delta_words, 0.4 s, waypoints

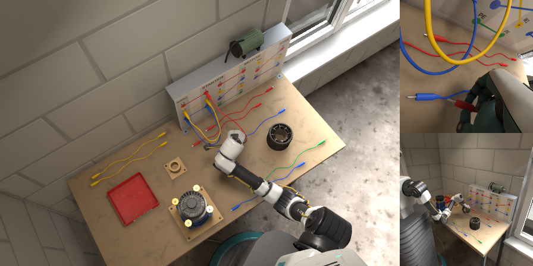R 90 1379 514, 15 98 -13, 7 12 99, 0, tips 18 35 105, 19 55 108, 6 44 68, -10 40 60, -21 40 55. Base. Camera 1418, -4 92 39, 100 5 0

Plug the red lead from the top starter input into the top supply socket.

R left 2 up 4 near 2 cw 2 tipleft 2t501511494i503489494m500500495r500500497l500501498 B500500500
